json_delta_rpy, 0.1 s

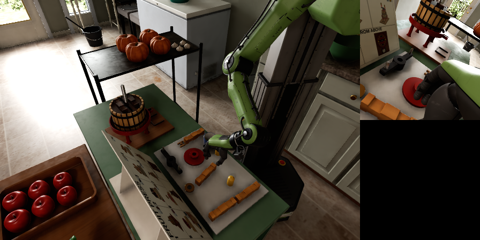R 237 -463 87, 4 -13 -99, -78 -63 6, 33, tips 15 23 124, 24 71 126, 6 71 125, -10 40 66. Base. Camera 721 -654 771, -73 10 -68, 15 99 -2

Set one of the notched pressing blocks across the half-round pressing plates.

{"arm": {"position": {"x": 0.3, "y": 0.1, "z": -12.3}, "rotation": {"roll": 0.5, "pitch": -0.1, "yaw": -0.3}}}
